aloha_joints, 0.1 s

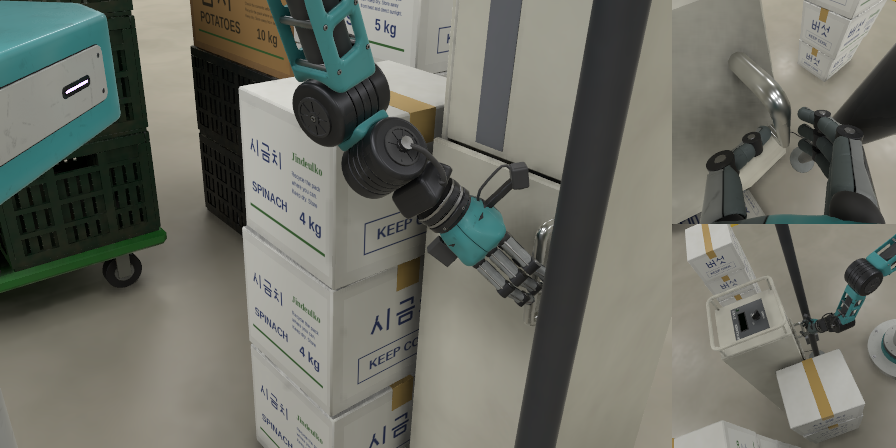R joints -55 97 70 41 -20 143, 514 380 584, 79 6 -61, 8 -100 1, 27, tips 0 -21 121, 19 21 123, 0 21 123, -19 21 123. Camera 379 -306 989, -12 88 -46, 99 14 1
[-0.964, 1.693, 1.219, 0.711, -0.352, 2.492, 0.26, 0.000, -0.021, 0.121, 0.019, 0.021, 0.123, 0.000, 0.021, 0.123, -0.019, 0.021, 0.123]

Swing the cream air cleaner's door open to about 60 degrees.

[-0.956, 1.710, 1.187, 0.709, -0.350, 2.487, 0.21, 0.000, -0.018, 0.122, 0.019, 0.017, 0.123, 0.000, 0.017, 0.123, -0.019, 0.017, 0.123]
